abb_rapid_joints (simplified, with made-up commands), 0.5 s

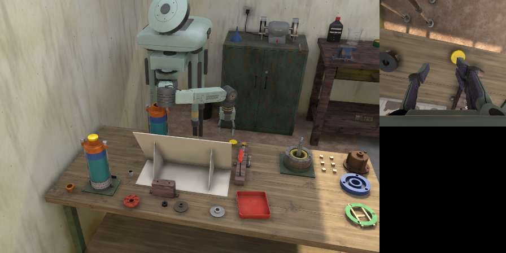R joints -9 107 -91 126 -74 78 -58, 333 367 97, -5 -2 -100, -19 98 -1, 60. Torso joints 618. Base. Camera 1956 509 1142, -83 -18 -53, -21 98 0
MoveAbsJ [-8.8,106.8,-91.1,125.5,-74.1,78.4,-58.5], v10, fine, tool0;
g_MoveTo 60.0;
Set_torso [618.4];
Set_base [0.0,0.0,0.0];

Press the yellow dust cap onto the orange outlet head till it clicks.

MoveAbsJ [-18.3,105.0,-96.8,119.5,-80.1,76.9,-59.0], v150, fine, tool0;
